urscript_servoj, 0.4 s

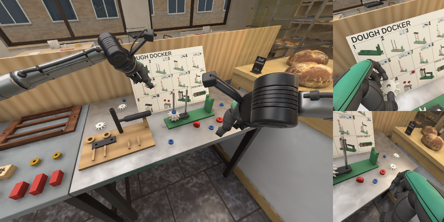R joints 119 50 -97 131 60 -89 117, 497 -102 127, 12 23 -97, 87 -50 -1, 18, tips 17 24 107, 17 70 108, 7 44 74, -10 40 66, -22 39 60. L joints 111 53 -85 101 63 -67 89, 659 169 183, 20 -40 -89, -89 -45 0, 18, tips 17 -24 107, 17 -68 108, 6 -45 63, -10 -42 56, -22 -42 51. Torso joints 135. Base. Head 10 24. Camera 212 16 419, 75 16 -64, 17 -98 -5
servoj([2.0811, 0.8690, -1.6847, 2.2892, 1.0453, -1.5485, 2.0416]) # right
rq_move(208) # right
set_thumb([0.017, 0.024, 0.107]) # right
set_index([0.017, 0.070, 0.108]) # right
set_middle([0.007, 0.044, 0.074]) # right
set_ring([-0.010, 0.040, 0.066]) # right
set_little([-0.022, 0.039, 0.060]) # right
servoj([1.9458, 0.9255, -1.4883, 1.7700, 1.0973, -1.1726, 1.5519]) # left
rq_move(207) # left
set_thumb([0.017, -0.024, 0.107]) # left
set_index([0.017, -0.068, 0.108]) # left
set_middle([0.006, -0.045, 0.063]) # left
set_ring([-0.010, -0.042, 0.056]) # left
set_little([-0.022, -0.042, 0.051]) # left
set_torso([0.135])
set_base([0.000, 0.000, 0.0000])
set_head([0.1741, 0.4184])

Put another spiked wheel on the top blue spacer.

servoj([2.0837, 0.8695, -1.6819, 2.2899, 1.0483, -1.5497, 2.0407]) # right
set_index([0.017, 0.069, 0.108]) # right
set_little([-0.021, 0.039, 0.059]) # right
servoj([2.0076, 0.7424, -1.4752, 1.8037, 1.0654, -1.3420, 1.7586]) # left
rq_move(247) # left
set_thumb([0.017, -0.030, 0.104]) # left
set_index([0.018, -0.061, 0.105]) # left
set_ring([-0.010, -0.043, 0.056]) # left
set_little([-0.021, -0.041, 0.051]) # left
set_base([0.000, 0.000, -0.0003])
set_head([0.1718, 0.4186])
